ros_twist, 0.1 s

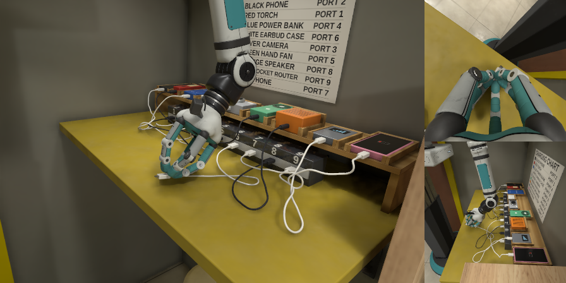R 336 -209 39, -64 1 -76, 25 95 -20, 9, tips 0 -12 146, 9 -3 145, 7 10 146, -7 10 146, -11 -4 146. Base. Camera 38 -675 300, 62 71 -34, 77 -64 5

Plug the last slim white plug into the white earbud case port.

twist: {linear: {x: 0.022, y: -0.006, z: 0.010}, angular: {x: 0.00, y: 0.00, z: 0.26}}
gripper: {position: 0.000}
thumb: {thumb_x: 0.000, thumb_y: 0.000, thumb_z: 0.000}
index: {index_x: 0.000, index_y: 0.000, index_z: 0.000}
middle: {middle_x: 0.000, middle_y: 0.000, middle_z: 0.000}
ring: {ring_x: 0.012, ring_y: -0.005, ring_z: 0.004}
little: {little_x: 0.000, little_y: 0.000, little_z: 0.000}
cmd_vel: {linear: {x: 0.000, y: 0.000}, angular: {z: 0.00}}
